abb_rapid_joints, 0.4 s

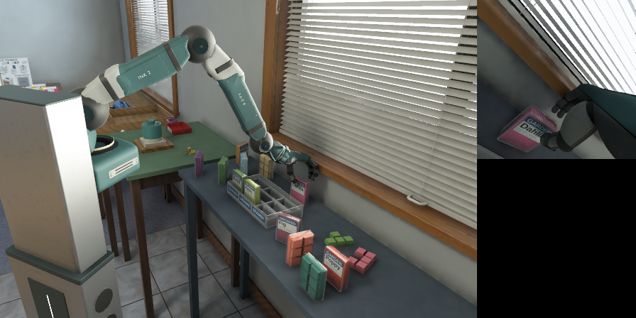R joints 49 56 97 -28 -6, 510 -497 100, 16 -28 -95, 68 -66 31, 43, tips 15 18 124, 21 76 126, 4 76 125. Torso joints 777. Base. Camera -582 -727 643, 84 37 -39, 41 -91 2
MoveAbsJ [48.9,55.8,96.8,-28.0,-5.6], vmax, fine, tool0;
g_MoveTo 42.6;
Set_thumb [15.0,18.0,124.2];
Set_index [21.1,75.5,125.6];
Set_middle [4.1,75.7,125.2];
Set_torso [777.1];
Set_base [0.0,0.0,0.0];

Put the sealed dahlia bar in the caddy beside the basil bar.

MoveAbsJ [48.9,58.1,95.6,-29.2,-5.6], vmax, fine, tool0;
g_MoveTo 26.3;
Set_thumb [15.0,25.0,124.2];
Set_index [21.0,64.8,125.6];
Set_middle [4.1,66.9,125.2];
